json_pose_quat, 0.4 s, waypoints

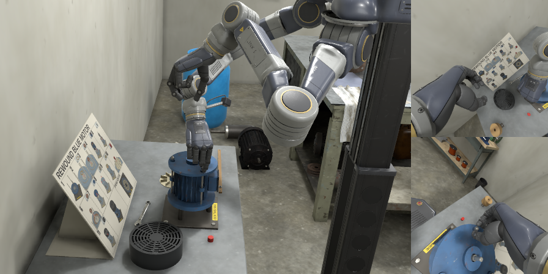R 395 51 207, 0 0 -100, -26 97 0, 6, tips 17 32 125, 16 61 125, 6 44 74, -10 41 66, -22 40 59. L 443 165 472, 2 1 -100, -98 17 -2, 26, tips 15 -27 124, 24 -67 125, 7 -67 125, -10 -40 66, -21 -39 59. Base. Camera 406 1308 898, -1 -90 -43, -100 -2 5
{"right": {"position": [0.395, 0.051, 0.207], "rotation": [0.002, 0.129, -0.992, 0.000], "gripper": 0.006, "thumb": [0.017, 0.032, 0.125], "index": [0.016, 0.061, 0.125], "middle": [0.006, 0.044, 0.074], "ring": [-0.010, 0.041, 0.066], "little": [-0.022, 0.040, 0.059]}, "left": {"position": [0.443, 0.165, 0.472], "rotation": [0.010, -0.643, 0.765, -0.004], "gripper": 0.026, "thumb": [0.015, -0.027, 0.124], "index": [0.024, -0.067, 0.125], "middle": [0.007, -0.067, 0.125], "ring": [-0.010, -0.040, 0.066], "little": [-0.021, -0.039, 0.059]}, "base": [0.000, 0.000, 0.000]}

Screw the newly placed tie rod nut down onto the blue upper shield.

{"right": {"position": [0.396, 0.052, 0.208], "gripper": 0.000, "thumb": [0.006, 0.040, 0.124], "index": [0.026, 0.054, 0.124], "middle": [0.006, 0.044, 0.072]}, "left": {"rotation": [0.010, -0.639, 0.769, -0.004], "thumb": [0.015, -0.026, 0.124]}}
